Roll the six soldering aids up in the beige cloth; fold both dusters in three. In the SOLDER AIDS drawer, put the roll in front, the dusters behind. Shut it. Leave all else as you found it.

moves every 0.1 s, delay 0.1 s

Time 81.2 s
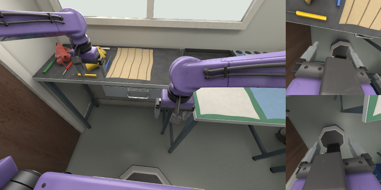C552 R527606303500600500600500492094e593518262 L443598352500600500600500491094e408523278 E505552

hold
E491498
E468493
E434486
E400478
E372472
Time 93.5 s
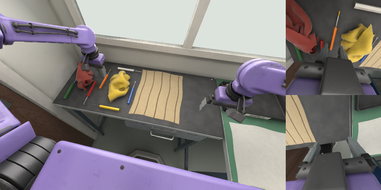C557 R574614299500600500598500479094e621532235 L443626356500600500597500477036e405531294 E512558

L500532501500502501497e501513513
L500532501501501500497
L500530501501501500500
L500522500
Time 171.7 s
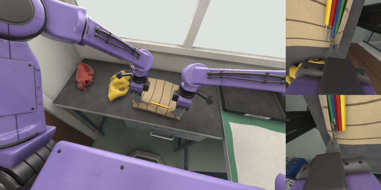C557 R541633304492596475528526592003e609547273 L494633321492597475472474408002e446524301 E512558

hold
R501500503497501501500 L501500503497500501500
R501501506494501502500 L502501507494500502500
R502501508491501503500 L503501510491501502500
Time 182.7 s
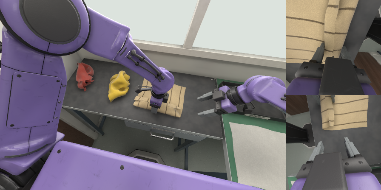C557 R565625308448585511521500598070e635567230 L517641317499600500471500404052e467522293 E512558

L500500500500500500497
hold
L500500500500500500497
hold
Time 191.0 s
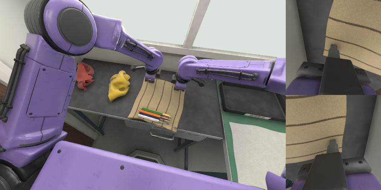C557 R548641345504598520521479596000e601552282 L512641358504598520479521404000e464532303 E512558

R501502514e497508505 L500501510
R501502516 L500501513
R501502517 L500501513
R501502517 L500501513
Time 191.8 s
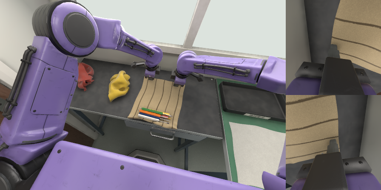C557 R548641354504598520521480596000e597555285 L512641365504598520479520404000e464536307 E512558

R502502518 L500501513
R502502517 L500501513
R501502517 L500501513
R502502517 L500501513
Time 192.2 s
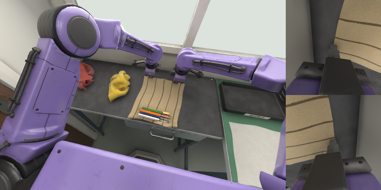C557 R549641359504598520521480596000e595557287 L512641368504598520479520404000e463538308 E512558

R502502518 L501502513
R502502517 L501501512
R501502513e496509504 L501501509
Re499507502
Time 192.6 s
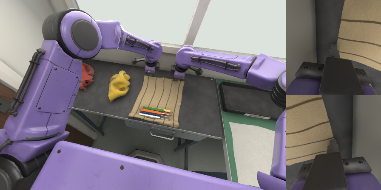C557 R549641363504598519521480596000e592559289 L512641372504598520479521404000e463541310 E512558

L500501503
hold
hold
R501494499 L498493498
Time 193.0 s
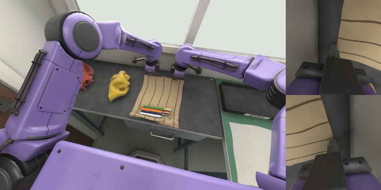C557 R549641364504598520521480596000e592560289 L512641373504598520479521404000e463541310 E512558

R501486495 L497485493
R500479488 L494478486
R497476478500500500510 L492476477499500500510
R495479465498501501509 L488480465498500500509
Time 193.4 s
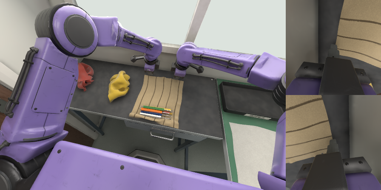C557 R549636361504598520521480596010e595556286 L511636369504598520479521404007e461535306 E512558

R494485453496500501505e519480482 L484486455496500501508
R493491445495500501500e521482480 L481491447495500501500
R493494440494500501506e520484480 L480494443494500501511
R492494438494500501500e518484480 L480494441493500501500
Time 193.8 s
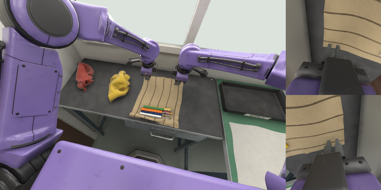C557 R547632345503599516521483596021e601549280 L506632354504599516479517404021e457525299 E512558

R492494438493500501507e517485480 L480494441493500502506
R491494438493500501500e516486480 L480494441493500502500
R492495439493500501506 L480495442494500502507
R492495438493500501500 L479495441494500502500
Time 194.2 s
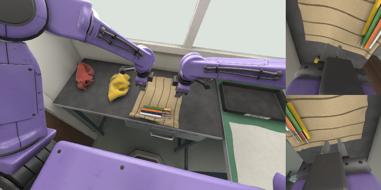C557 R544630326502599510521490597034e606545274 L500630336502599510479510403034e452516292 E512558

R492495438493500501507 L479495441493500502507
R491496438493500502500e511490482 L479496441493500502500
R491498440493500502500e511493484 L481498443493500501500
R492503449e508498489 L484504451495500501500
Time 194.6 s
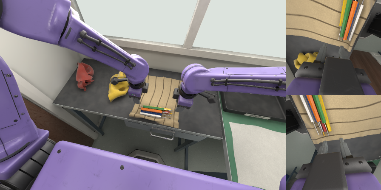C557 R542629305500600503521497598041e610541268 L493628315501600503479503402041e447511284 E512558

R494509460e504500495 L488510461
R495517471498500500500e501503502 L491516472
R496520479e499505505 L494520480
R498517487 L497516488499500500500
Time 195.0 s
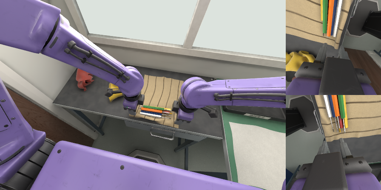C557 R540633296500600501521499598041e611541268 L490632307500600501479501402041e448509281 E512558

hold
hold
hold
hold
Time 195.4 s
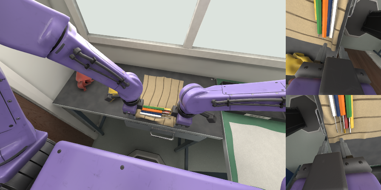C557 R540635294500600501521499598041e611542268 L490634305500600501479501402041e449509282 E512558

hold
R499503501500500500496 L501504499500500500494
R499507502500500500491 L502508499500500500486
R499510503 L502511498
R499511503 L502512499
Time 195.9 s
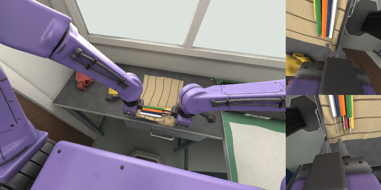C557 R540636294500600501521499598032e610542269 L490636305500600500479501402027e451510283 E512558

R500511502 L502511499
R500510501 L501510499
R500510501 L501509499
R500509500 L500508500
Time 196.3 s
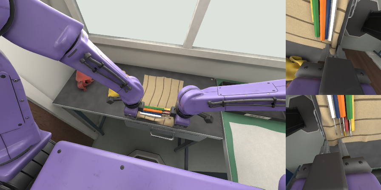C557 R540639295500600500521500598032e609544271 L491639304500600500479500402027e454512284 E512558

R500507500 L500506500
R500504500500500500497
hold
hold
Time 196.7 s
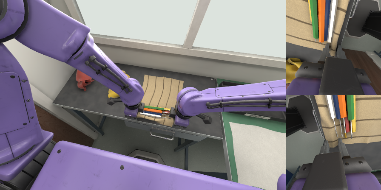C557 R540641295500600501521500598029e609544272 L491641304500600501479501402027e455512285 E512558

hold
hold
hold
R500502501500500500495 L500500501499500500495
R501502502500500500490 L500500502499500500491
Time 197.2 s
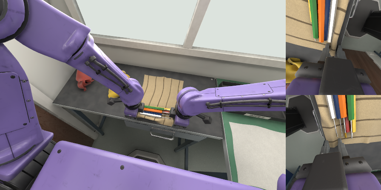C557 R540641295500600500521500598025e609544272 L491641304500600501479501402022e455512285 E512558

R501502504 L501500502
R501502504500500500494 L501501503500500500494
R501502505 L501501503
R501502505500500500496 L501501503500500500497
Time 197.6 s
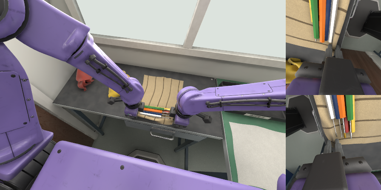C557 R540641296500600500521500598014e609545272 L491641305500600500479500402012e455513286 E512558

R502501506 L501500504
R502501506500500500497 L501500504500500500494
R502502506 L501501504500500500494
R501502505500500500495 L501500504500500500495
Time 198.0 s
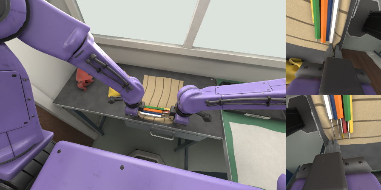C557 R540641297500600500521500598004e609545272 L491641306500600500479500402009e455513286 E512558

R501502505 L501501504500500500495
R501502505
L500501503
hold
